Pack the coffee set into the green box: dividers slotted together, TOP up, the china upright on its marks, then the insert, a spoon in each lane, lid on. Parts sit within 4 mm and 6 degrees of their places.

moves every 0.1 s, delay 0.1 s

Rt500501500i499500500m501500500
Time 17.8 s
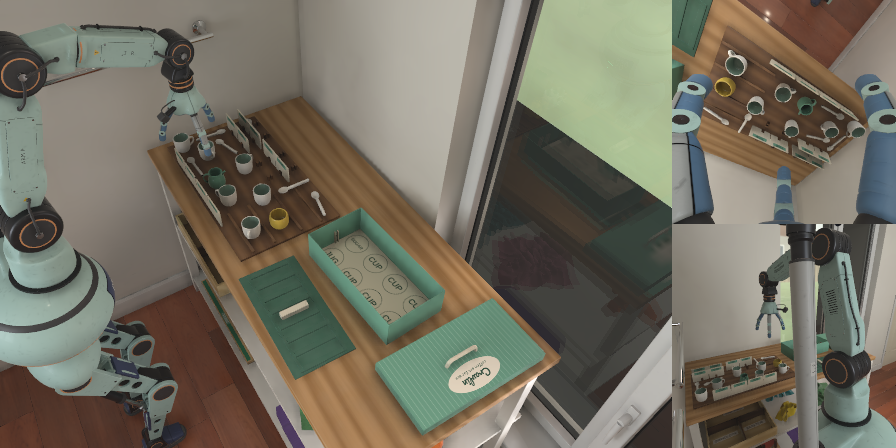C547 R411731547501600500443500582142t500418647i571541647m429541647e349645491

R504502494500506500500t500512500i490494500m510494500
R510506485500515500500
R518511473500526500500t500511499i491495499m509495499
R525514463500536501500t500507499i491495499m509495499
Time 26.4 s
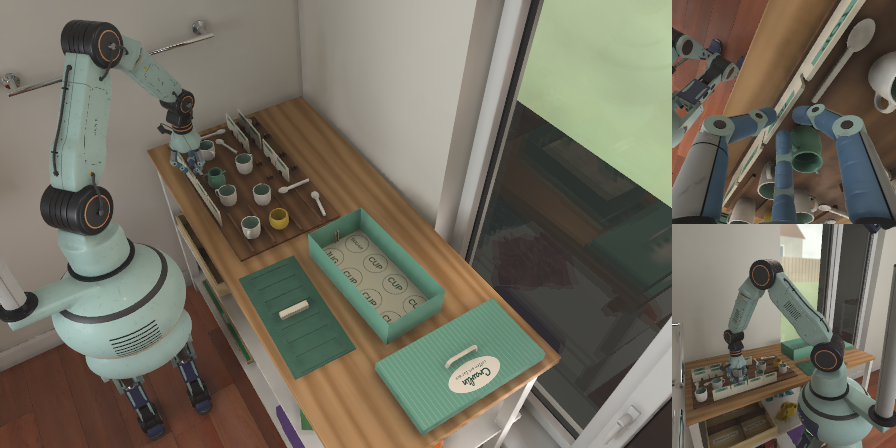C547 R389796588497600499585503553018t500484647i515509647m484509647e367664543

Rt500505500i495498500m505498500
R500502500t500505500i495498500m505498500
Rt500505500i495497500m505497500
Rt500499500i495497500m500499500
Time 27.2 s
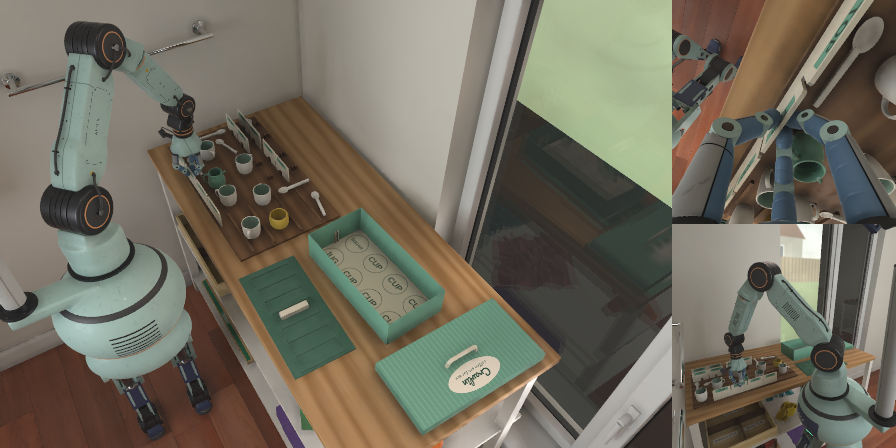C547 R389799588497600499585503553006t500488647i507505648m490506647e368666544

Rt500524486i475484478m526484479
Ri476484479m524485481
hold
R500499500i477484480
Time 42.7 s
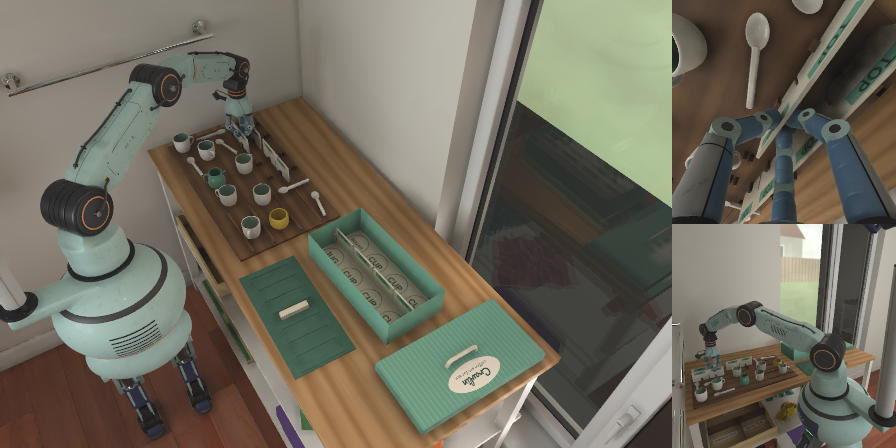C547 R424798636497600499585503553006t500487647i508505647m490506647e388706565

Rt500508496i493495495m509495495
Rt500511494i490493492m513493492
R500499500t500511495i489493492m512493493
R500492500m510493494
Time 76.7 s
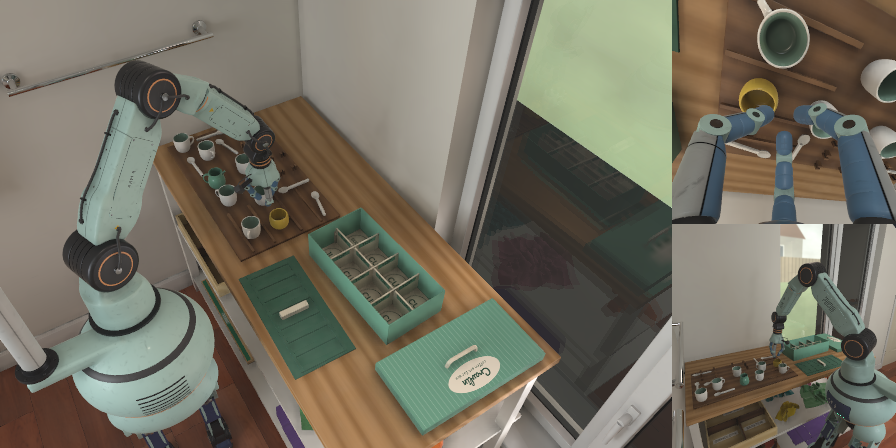C547 R451787547499599511464490593024t500480647i517510646m483510646e408663497

R456501539503505502500
R455502539503505502500
R455502538503504502500
R456502538503504502500
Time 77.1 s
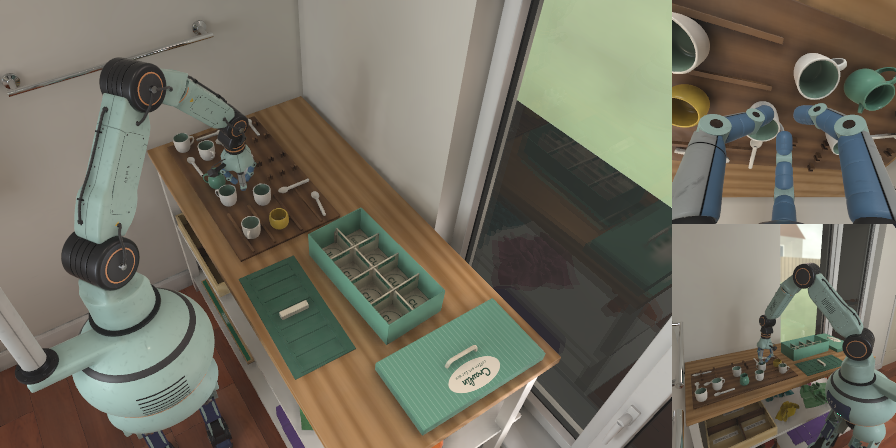C547 R431787564498599515471485595024t500480647i517510646m483510646e398665503

R458502537503504502500
R464501532503503502500
R472501525502503501500
R485503513
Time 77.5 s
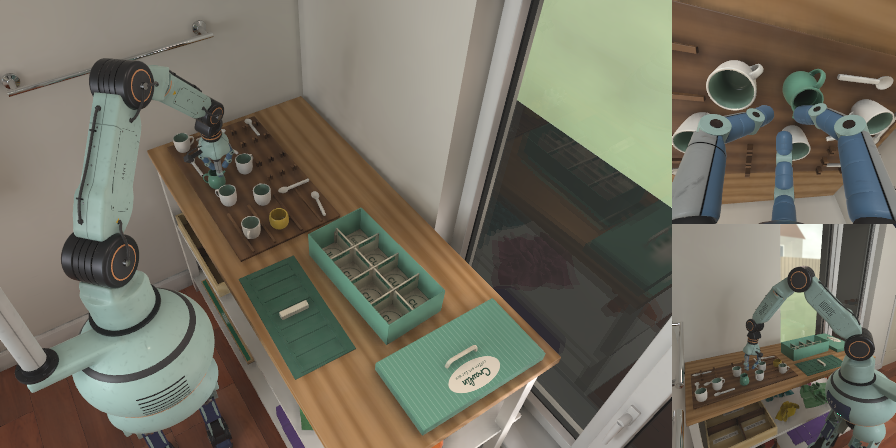C547 R413788580497598518477481596024t500480647i517510646m483510646e390668510

R496505504
R501504500
hold
hold
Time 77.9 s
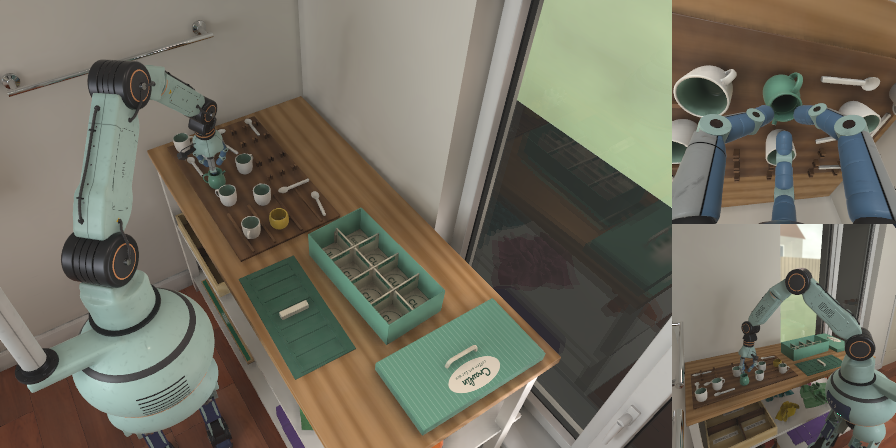C547 R409790584497598519479481596024t500480647i517510646m483510646e389670512

hold
Rt500496499i497498500m503498500
hold
Rt500495500
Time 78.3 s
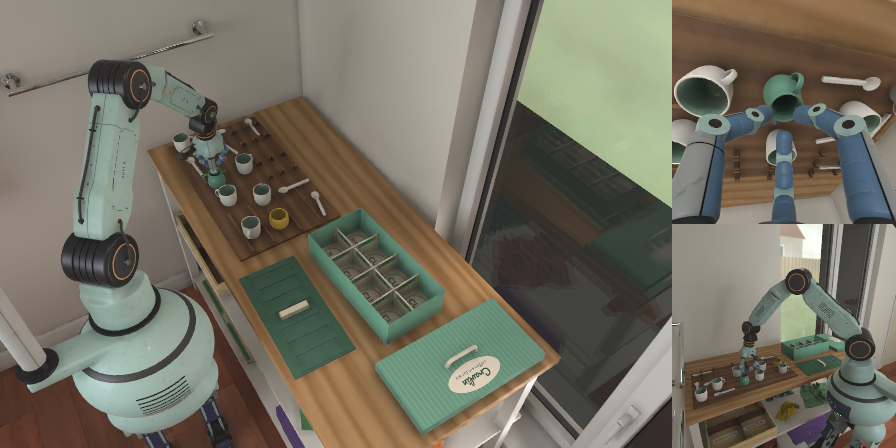C547 R409790584497598519479480596023t500478646i516509647m484509646e389670512

Ri497498500m503498500
Ri497498500m503498500
Rt500499500
Rt500499500i497498500m503498500
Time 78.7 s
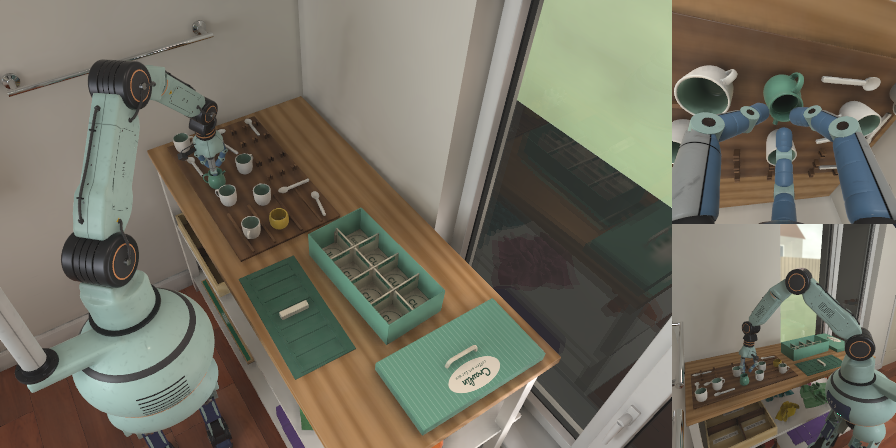C547 R409790584497598519479480596020t500474647i513507647m488507646e389670512

Ri497498500m503498500
hold
Ri497499500m503498500
Ri497499500m503498500
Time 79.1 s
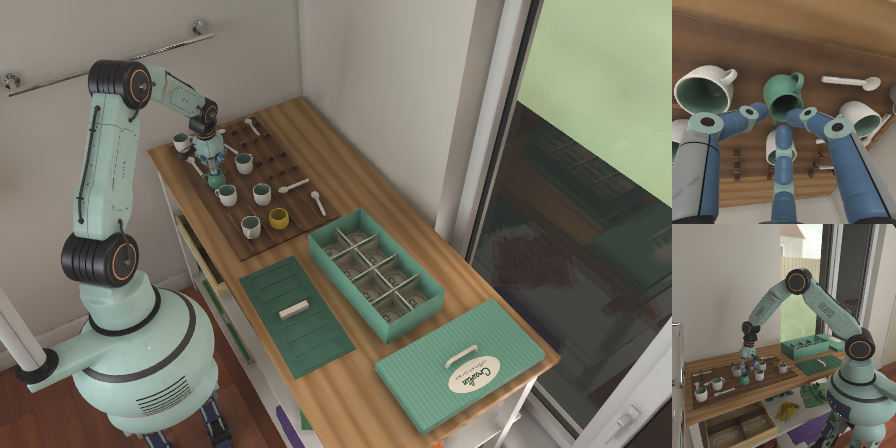C547 R409790584497598519479480596016t500474647i510506647m491505646e389670512

Ri497499500
R500501500
R499507500i499499500
R499514500
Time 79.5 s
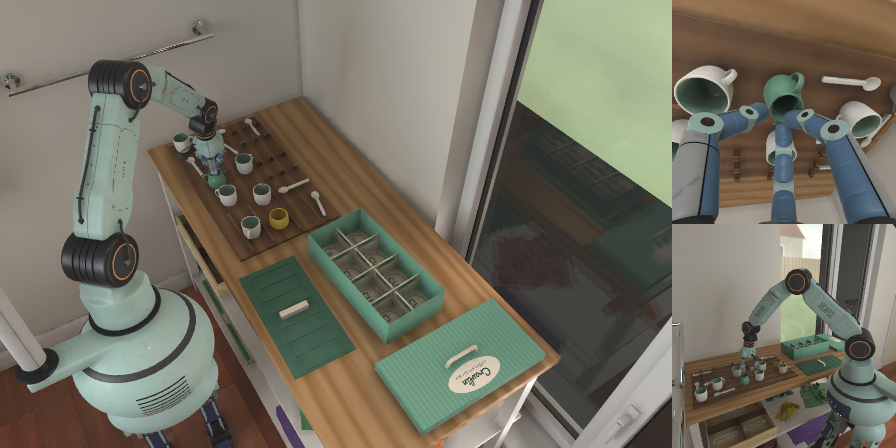C547 R409790584497598519479480596013t500474646i508505647m493504647e389670512

R500515501
R500514501
R500513500
R500510500
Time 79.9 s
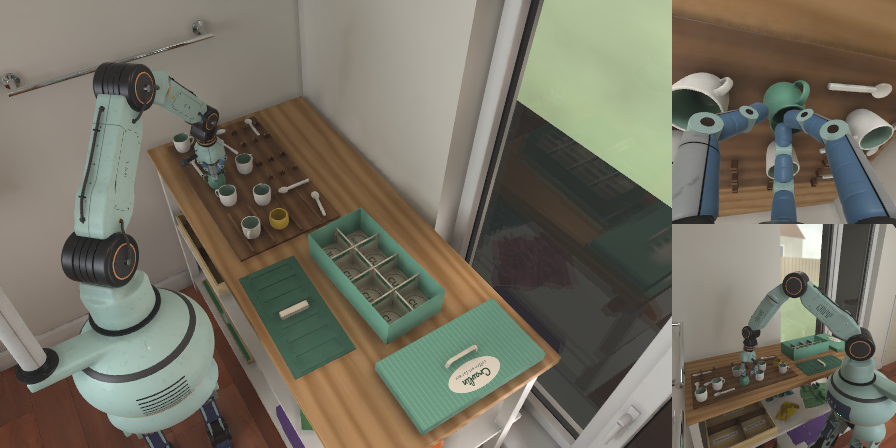C547 R409797584496598519479481596013t500474646i508504647m493504647e390674515

R500506500
R500503499
Rm499500501
Rm498500501
Rt500505500i497497500m503498500
hold
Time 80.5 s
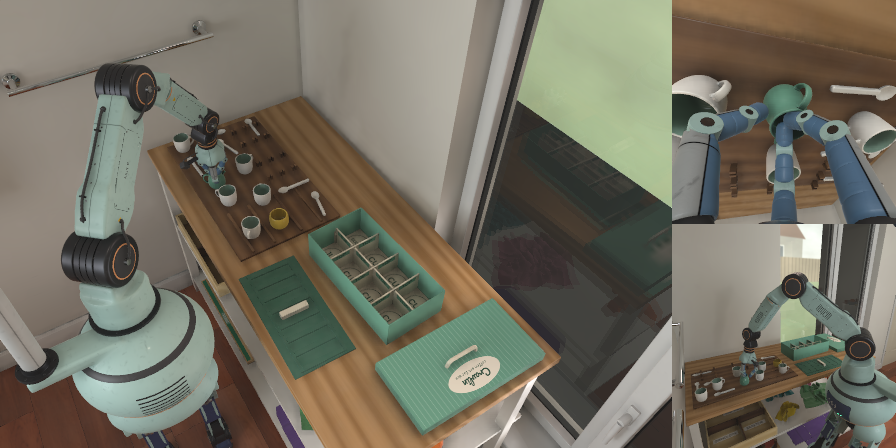C547 R409798584497598520479480596012t500474646i506505647m494504647e390675515

Rt500505500
Rt500505500
Rt500505500i498498499m502498499
Rt500501500i497497498
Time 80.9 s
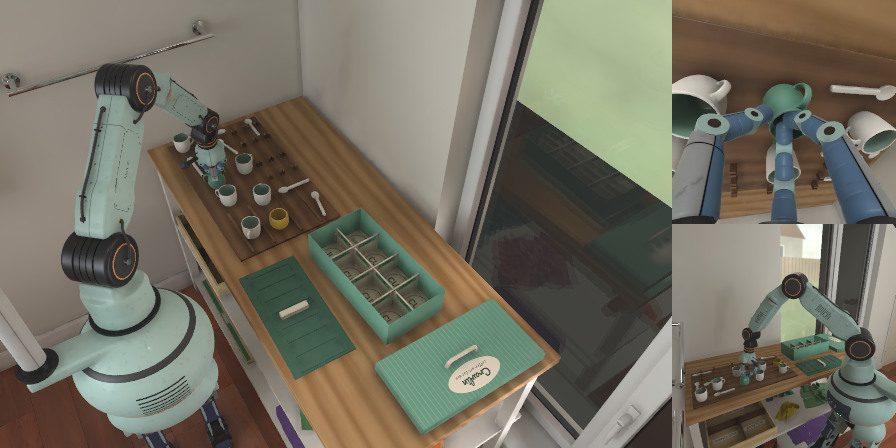C547 R409798584497598520479480596007t500480647i506504648m494504648e390675515

Rt500507496i487492492m512493492
Rt500514492i479487484m520488485
Rt500519490i474484479m525485480
Ri475486480
hold
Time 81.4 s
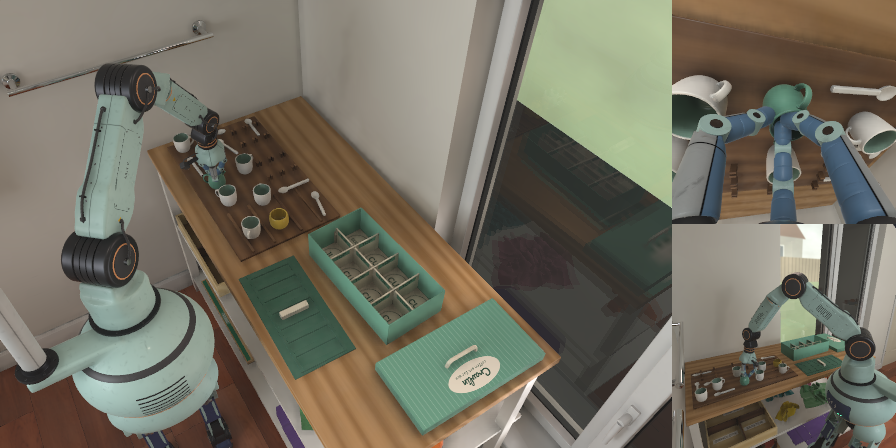C547 R409798584497598520479480596002t500482646i505501647m495501646e390675515

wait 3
R500501500
R500494500
R500486500
R500479500
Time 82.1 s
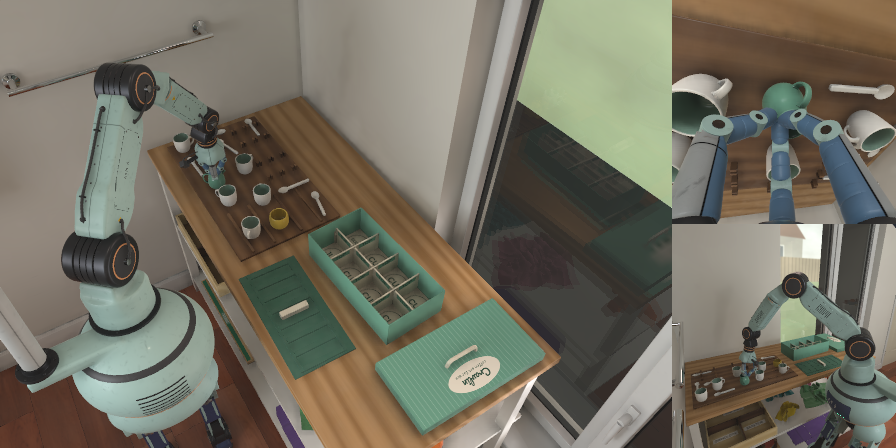C547 R409797584497598519479480596001t500484645i505498646m495498645e390674515

R500476500
R500484500
hold
hold
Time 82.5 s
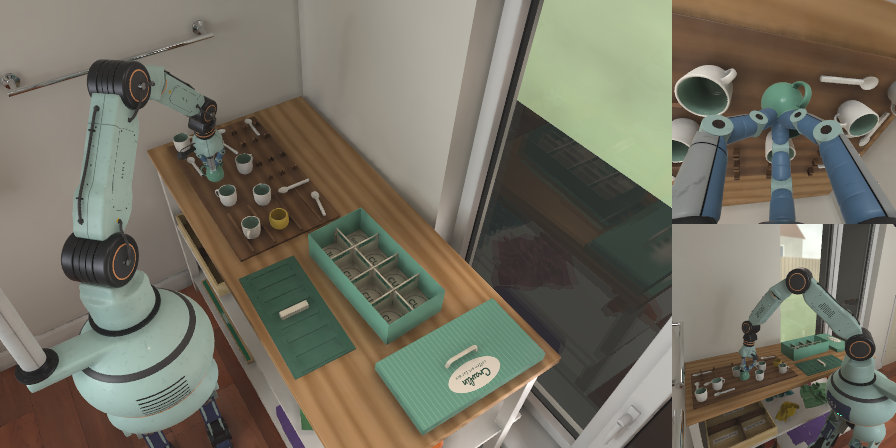C547 R409789584497598519479480596001t500484645i505498646m495498645e389670511

R500500500
R501498499
R504487497500498500500
R509477493500496501500
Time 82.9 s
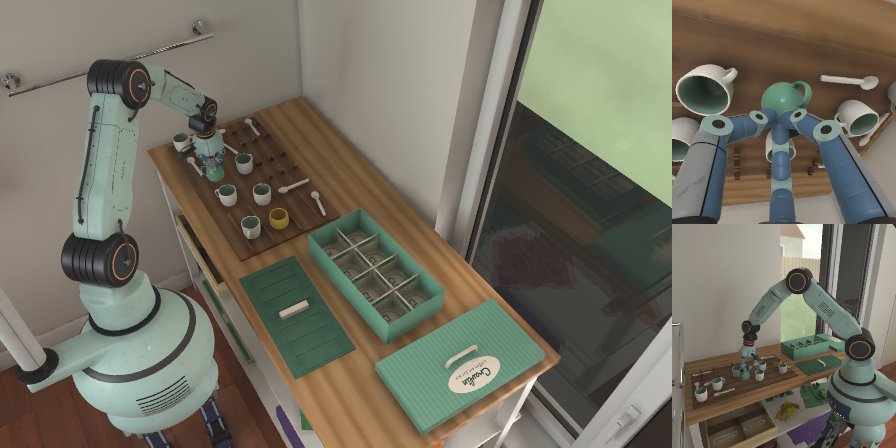C547 R409788584496598519478481596001t500484645i505498646m495498645e389670511

R520479485501493501500
R530488478501490500500
R534493474500489500500
R535495473500488501500
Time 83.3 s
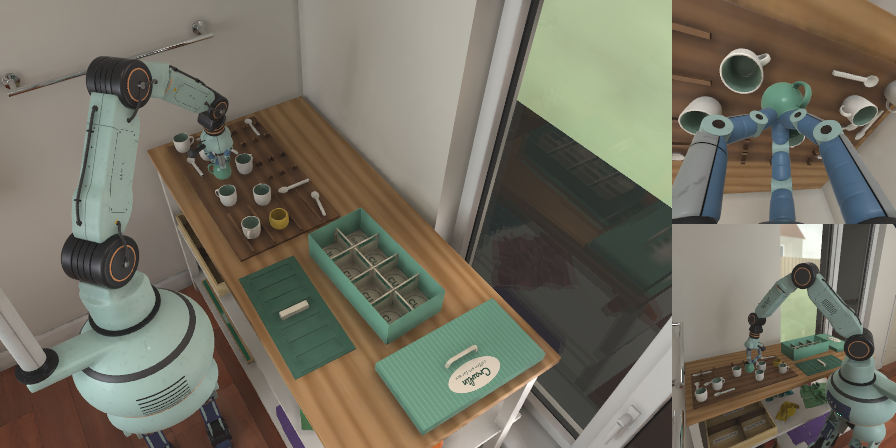C547 R419780576494598520467479592001t500484645i505498646m495498645e392665505

R535496474501488501500
R534497474501488500500
R535496474500488500500
R535496474500488501500
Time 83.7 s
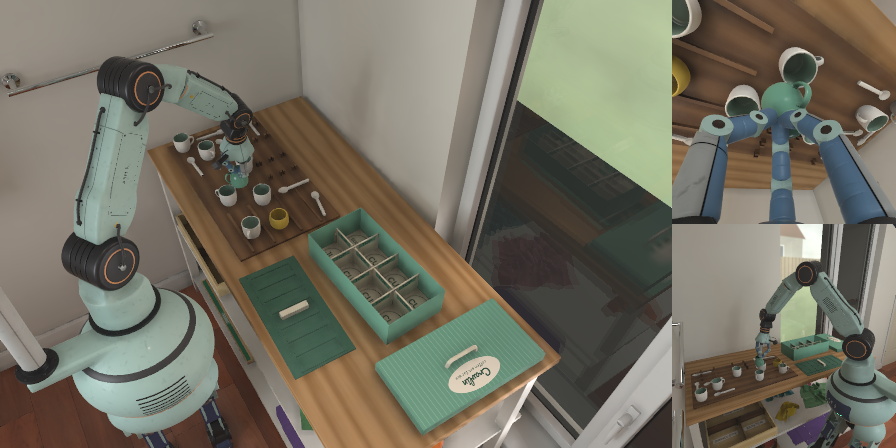C547 R434779564489597519451478584001t500484645i505498646m495498645e400662500

R535497474500488501500
R535497474500488500500
R535496474500487500500
R534496475500488500500
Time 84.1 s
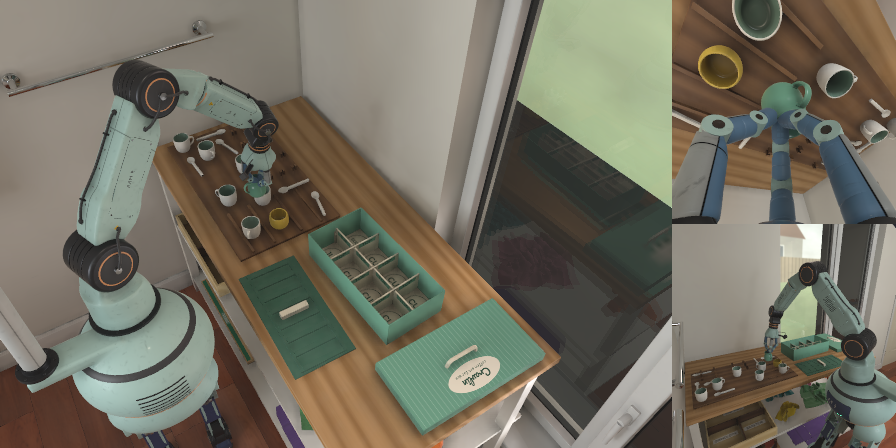C547 R450777553485597517436477573001t500484645i505498646m495498645e408662496

R534496475500488501500
R535496474500488501500
R535497474501488500500
R535497474501488500500
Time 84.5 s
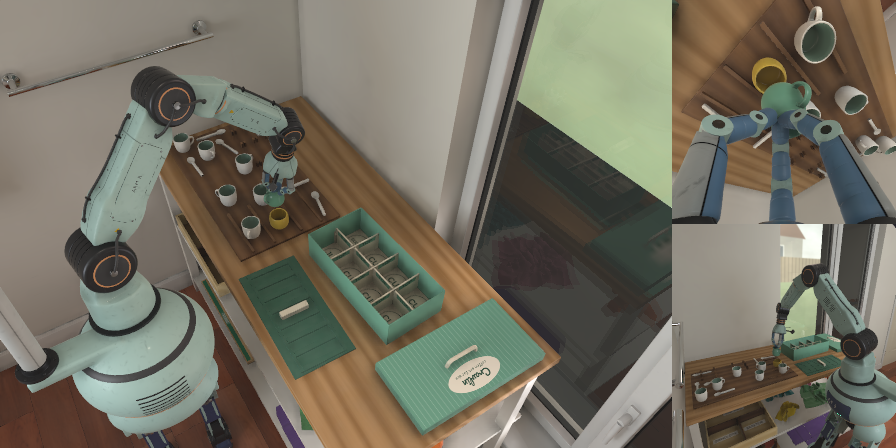C547 R465775541480597515424476560001t500484645i505498646m495498645e417664492

R535496474500488501500
R534497474500488501500
R534497475500488500500
R535496474500488500500
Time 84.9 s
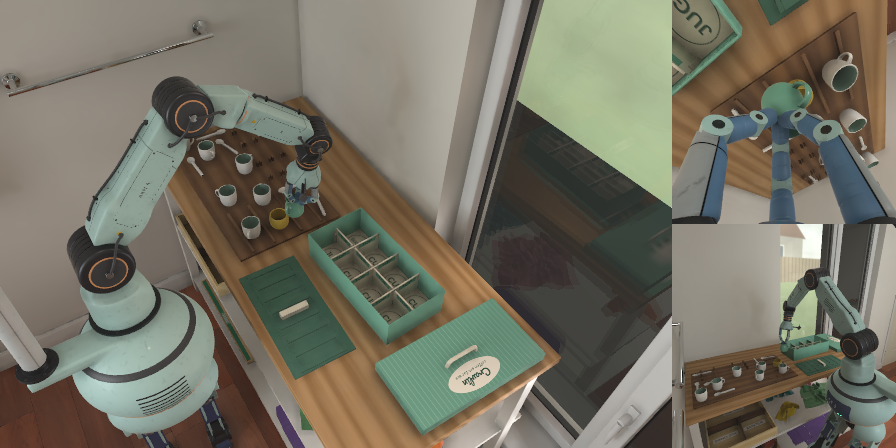C547 R480774529477597512415474545001t500484645i505498646m495498645e427668488

R535496474500488501500
R535497475500488501500
R534499475500488500500
R532502476500488500500
